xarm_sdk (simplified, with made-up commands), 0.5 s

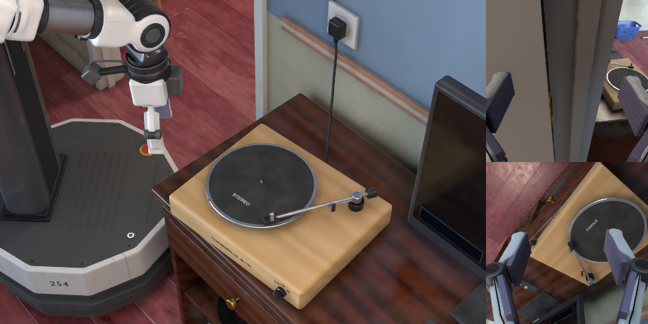R 371 -486 313, 3 -1 -100, 1 100 -1, 71. L 479 205 458, 61 -79 -7, -79 -61 -2, 96. Camera 592 -1406 1254, -6 67 -74, 100 7 -3
right.set_servo_cartesian([370.7, -486.2, 312.7, -179.6, 1.7, 179.7])
right.set_gripper_position(630)
left.set_servo_cartesian([478.9, 204.6, 458.4, -162.0, -85.7, -70.6])
left.set_gripper_position(850)

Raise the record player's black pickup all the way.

right.set_servo_cartesian([453.2, -485.5, 246.0, -177.7, 16.1, 176.9])
right.set_gripper_position(308)
left.set_servo_cartesian([480.4, 205.7, 457.5, -162.0, -85.7, -70.6])
